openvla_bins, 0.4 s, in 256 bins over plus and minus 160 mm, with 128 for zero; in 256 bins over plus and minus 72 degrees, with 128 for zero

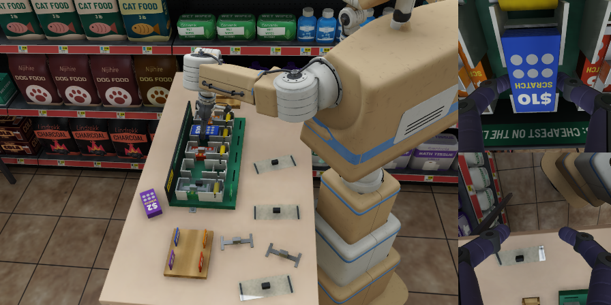R 409 -274 1434, 6 69 72, -24 71 -66, 54, tips 0 -36 146, 0 35 146. L -91 -79 1446, -10 67 73, -11 72 -68, 42, tips 0 29 146, 0 -30 146. Base. Camera 1051, -6 -69 -72

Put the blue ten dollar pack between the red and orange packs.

128 128 128 128 128 128 109 128 128 128 128 128 128 128 134 134 128 128 128 55 128 128 128 128 128 128 128 128 128
